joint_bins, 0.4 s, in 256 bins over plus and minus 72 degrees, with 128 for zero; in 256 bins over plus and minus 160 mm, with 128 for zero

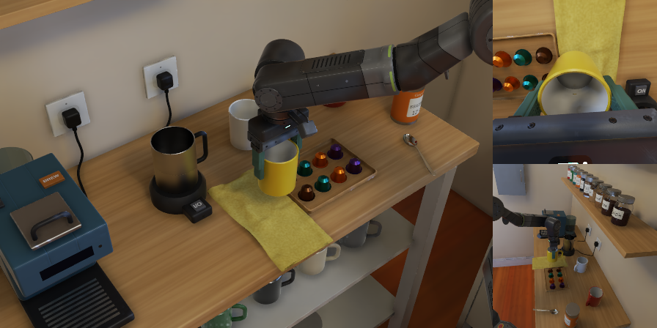R joints -84 43 67 0 71 39, 182 571 976, 0 0 -100, -71 71 0, 79. Torso joints 435. Camera -697 498 1774, 73 11 -67, 15 -99 -1

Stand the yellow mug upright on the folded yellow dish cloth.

123 133 130 128 121 133 159 128
